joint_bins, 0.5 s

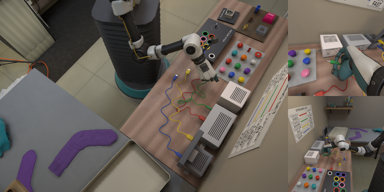R joints 17 19 108 -4 -82 69, 534 -373 98, 37 20 -91, 51 -86 1, 1, tips 19 35 106, 21 56 108, 7 45 63, -10 43 56, -22 42 50. Torso joints 309. Base. Camera 369 -938 1012, -17 39 -91, 97 22 -9

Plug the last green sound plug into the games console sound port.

142 105 105 68 108 177 0 128 128 128 127 128 128 128 128 128 128 128 128 128 128 128 128 128 128 128
